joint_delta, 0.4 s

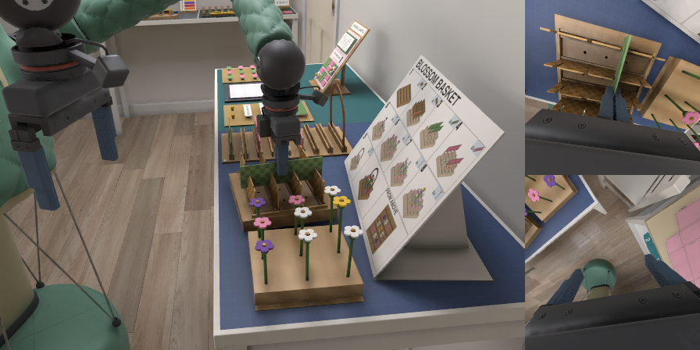R joints -21 131 29 115 126 -77 38, 645 -362 266, 0 0 -100, 0 -100 0, 110. L joints 118 22 -121 95 115 -70 88, 803 16 92, 0 0 -100, 45 -89 0, 2. Torso joints 487. Camera 985 -756 516, -24 84 -48, 96 26 -3

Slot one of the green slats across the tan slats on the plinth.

R499500500499500500499500 L487497496500491507504498
